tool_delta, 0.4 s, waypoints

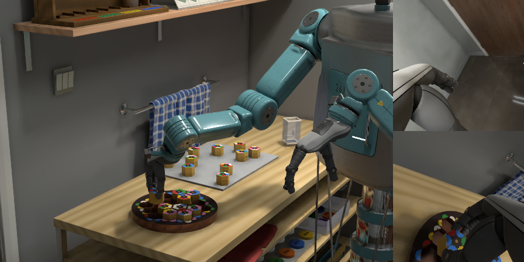R -108 673 1640, -8 100 -2, -38 -1 92, 32, tips 15 23 124, 22 70 126, 4 70 125. L 246 508 1298, 0 100 0, 89 0 46, 96, tips 15 12 123, 21 -106 124, 4 -106 125. Base. Camera 767, 0 29 96, 100 0 0

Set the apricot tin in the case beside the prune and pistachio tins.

R507491514501501501485t502519495i499486497m500493498 L500500500 B500500500
